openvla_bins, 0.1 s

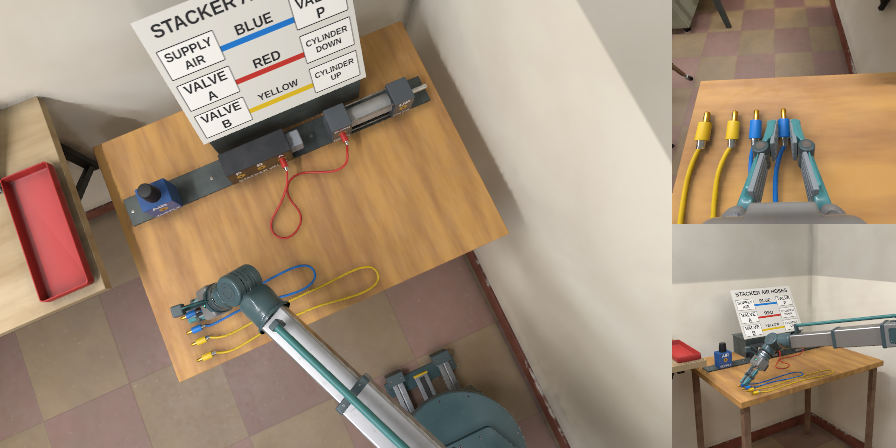R -347 216 1049, -65 39 66, -40 -90 14, 15. Base. Camera 1090, 0 -15 -99

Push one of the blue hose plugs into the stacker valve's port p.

129 124 119 128 129 135 0 128 128 128
